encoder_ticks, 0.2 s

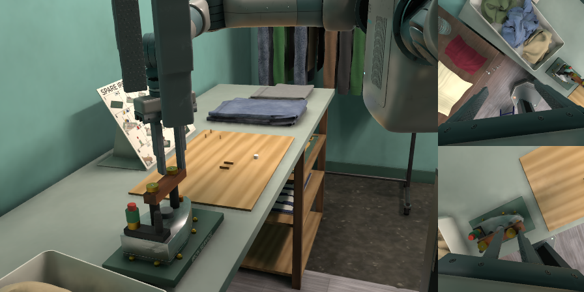R joints 90 19 -99 103 -92 81 134, 552 -18 180, -1 0 -100, -76 -65 1, 38. L joints 136 75 -106 110 -69 112 -112, 443 480 470, 0 0 -100, 50 -86 0, 128. Torso joints 782. Base. Camera 338 871 565, 11 -93 -35, -99 -10 -4
3077,2263,917,3225,1006,2968,3569,38,3590,2897,843,3301,1268,3321,777,128,782,0,0,2048

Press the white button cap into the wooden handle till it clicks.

3081,2265,919,3228,1008,2970,3572,32,3590,2897,843,3301,1268,3321,777,128,782,0,0,2048
